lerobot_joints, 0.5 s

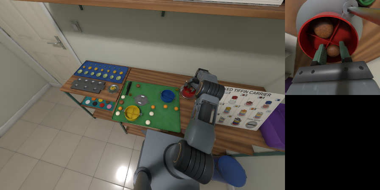R joints 11 69 51 0 59 -146, 663 -121 42, 0 -1 -100, 71 70 0, 39. Torso joints 547. Base. Head 14 55. Camera 9 184 744, 55 14 -82, 25 -97 0
{"j1.pos": 11.3, "j2.pos": 69.2, "j3.pos": 51.2, "j4.pos": -0.3, "j5.pos": 59.3, "j6.pos": -145.7, "grip.pos": 41, "t1.pos": 547.2, "forward.pos": 0.0, "left.pos": 0.0, "turn_left.pos": 0.0, "pan.pos": 14.5, "tilt.pos": 55.5}

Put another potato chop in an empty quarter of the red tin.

{"j1.pos": 11.3, "j2.pos": 68.1, "j3.pos": 51.8, "j4.pos": -0.3, "j5.pos": 59.7, "j6.pos": -145.7, "grip.pos": 57, "t1.pos": 547.3, "forward.pos": 0.0, "left.pos": 0.0, "turn_left.pos": 0.0, "pan.pos": 14.4, "tilt.pos": 55.4}
